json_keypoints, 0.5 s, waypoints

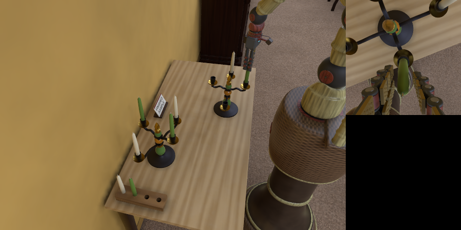R 376 -265 349, 0 0 -100, -25 -97 0, 31. Base. Camera 301 1000 1177, 28 -66 -70, -94 -35 -5
{"arm": {"points": [375.3, -265.1, 469.4, 382.2, -240.0, 349.5, 369.3, -289.6, 349.3]}, "base": [0.0, 0.0, 0.000]}

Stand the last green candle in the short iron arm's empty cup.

{"arm": {"points": [375.6, -264.8, 561.0, 382.5, -239.8, 441.1, 369.5, -289.5, 441.0]}, "base": [0.0, 0.1, 0.000]}
